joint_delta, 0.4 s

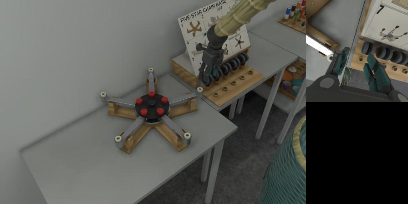R joints 159 3 -15 122 4 -29 -1, 614 -372 145, 11 -5 -99, -30 -95 1, 52. Torso joints 532. Camera 192 629 1033, 43 -56 -71, -82 -57 -4

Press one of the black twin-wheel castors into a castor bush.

R487541475506483561472500
